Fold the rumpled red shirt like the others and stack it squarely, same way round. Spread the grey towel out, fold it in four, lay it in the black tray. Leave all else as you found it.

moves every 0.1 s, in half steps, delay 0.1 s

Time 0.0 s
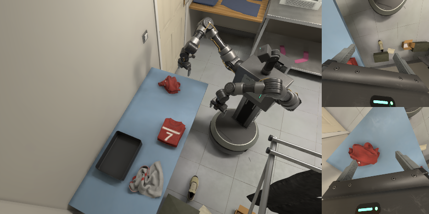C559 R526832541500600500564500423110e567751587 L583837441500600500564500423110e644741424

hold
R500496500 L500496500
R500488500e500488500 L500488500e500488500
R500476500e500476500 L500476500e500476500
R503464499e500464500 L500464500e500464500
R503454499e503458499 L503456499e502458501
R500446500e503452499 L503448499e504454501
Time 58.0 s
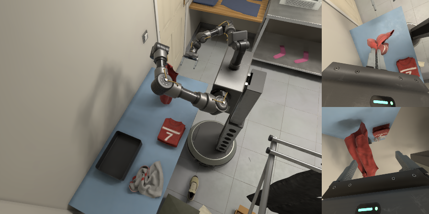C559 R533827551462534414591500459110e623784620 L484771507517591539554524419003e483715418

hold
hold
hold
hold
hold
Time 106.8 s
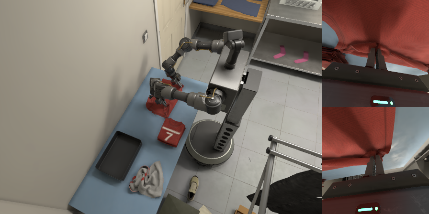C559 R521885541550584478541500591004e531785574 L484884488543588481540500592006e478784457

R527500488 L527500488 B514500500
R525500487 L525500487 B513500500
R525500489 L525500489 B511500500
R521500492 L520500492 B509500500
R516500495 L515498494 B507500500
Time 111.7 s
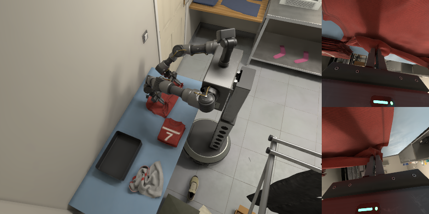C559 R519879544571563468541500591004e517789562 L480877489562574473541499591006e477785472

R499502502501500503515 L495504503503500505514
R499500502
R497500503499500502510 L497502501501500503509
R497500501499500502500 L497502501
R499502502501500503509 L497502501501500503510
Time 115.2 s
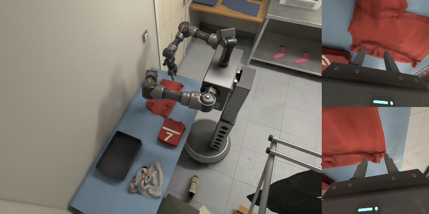C559 R505862550519598491541500591048e529764594 L469861493519598492541499591051e460763445

R523510493505500510497 L524512491504500512500
R533516488509500518500 L538518487507500517500
R540520486511500523500e508508509 L545522485510500522495
R548522482513500525497 L552526482511500525500
R551522481512500527495 L557528481511500529497
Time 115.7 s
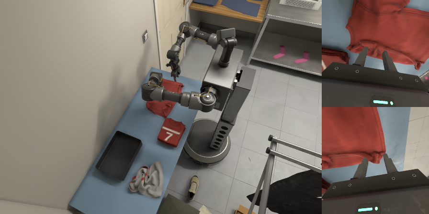C559 R511866548508600497541500591045e531766596 L476864491508600497541500591043e459765442

R553522480514498528500 L559528482513500530500
R553522480513498530497 L559528482513500530500
R549522480512500527500 L554526482512500527500
R544520483511500525500 L550524483511500525496
R536516487510500520500 L540518488508500520500e529524564
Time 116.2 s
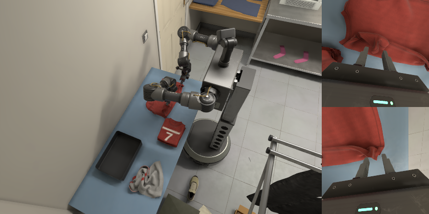C559 R524871543483598508541500591037e527773590 L490871486483598507541500591040e461773448

R527510488508500515500e457516420 L530514491506500515500e527508566
R513504494503500509500e470500444 L516508495503500509500e521500545
R505502497 L506502496
hold
hold
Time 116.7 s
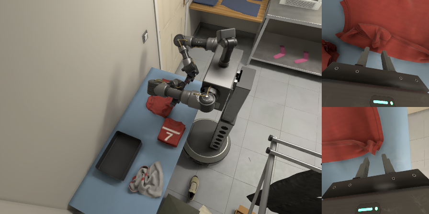C559 R530873541472595512541500591037e519778576 L497874484472595512541500591036e467776460

hold
R496512501 L497512503
R493524502 L494526504500500500503
R492532504 L492532504
R492532504 L492530504
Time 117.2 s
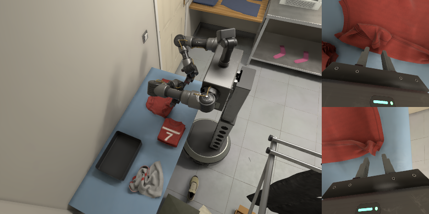C559 R529876541472595513541500591037e521780578 L496877485472595512541500591036e467778459

R493528502 L492526504
R496524501502500501500 L493526502
R496520501 L495520503
R496516501 L496516501
R496512501 L497512501
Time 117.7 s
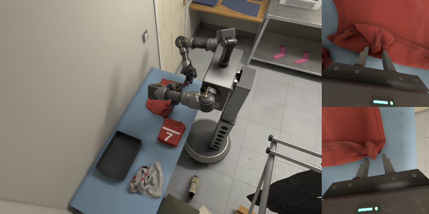C559 R528883541472595513541499591037e524786580 L494884486472595512541500591039e467784456

R497508501 L497508501
hold
hold
L500500500
R501500498500498500490 L500500500500502500490
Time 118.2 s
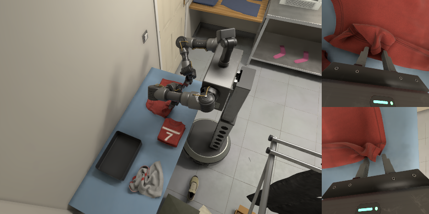C559 R527885542472595513541499591037e525787582 L494885486472595512541500591039e467785455

hold
hold
hold
R502500501500502500491 L500500500500500500490
hold
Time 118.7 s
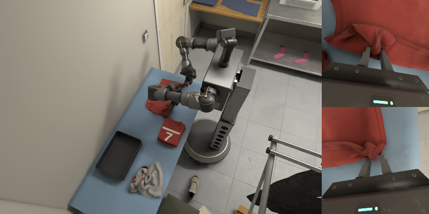C559 R527885541472595513540499592020e525787582 L494885486472595512541500591022e466785454

hold
hold
R500500500500498500491 L500500500500500500491
hold
R500498500500500500500
hold
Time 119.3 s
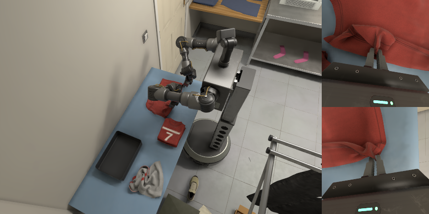C559 R527885541472595513540499592008e525787582 L494885486472595512541500591009e466785454

R500500500500500500495 L500500500500500500495
L500500500500500500495
R500500500
hold
hold
R500500500500500500490
